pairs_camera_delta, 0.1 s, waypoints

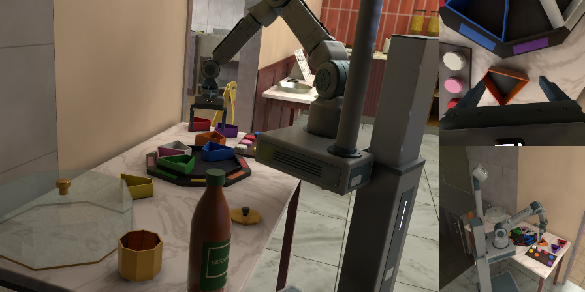R -47 -73 1696, -8 95 30, -100 -8 -4, 108. Base. Camera 541, 8 -95 -31

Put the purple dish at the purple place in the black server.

position x=+33 y=-19 z=+68 rotation rx=-0.1 ry=+1.1 rz=+0.3 | base forward=+0 left=+0 turn_left=+0.0
